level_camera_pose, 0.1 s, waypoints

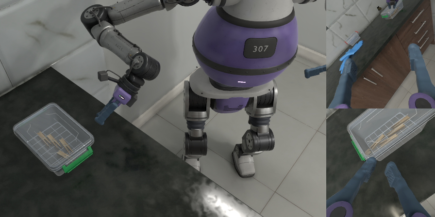R -188 758 648, -65 66 -37, -4 45 89, 20. L 461 647 695, -92 25 -30, -21 32 92, 100. Camera 872, 0 74 67, 100 0 0
R453689412435566463496545589020 L615662424408525470479532592100

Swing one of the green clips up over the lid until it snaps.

R461693399432561460463519591020
